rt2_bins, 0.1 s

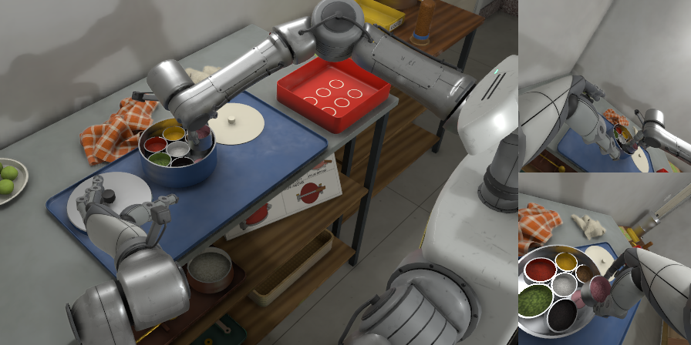R 713 -66 119, -10 -4 -99, 31 -95 0, 34, tips 13 16 134, 16 83 135, 7 48 68, -11 47 60. L 536 295 325, 39 -87 -30, -91 -41 1, 104, tips 9 10 133, 25 -112 135, 6 -113 135, -11 -113 131. Base. Camera 27 688 966, 41 -59 -70, -82 -57 1

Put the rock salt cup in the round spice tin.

0 128 128 120 128 128 128 208 128 128 128 128 128 128 128 128 128 128 128 128 128 128 128 128 128 128 0 128 128 128 128 128 128 128 128 128 128 128 128 128 128 128
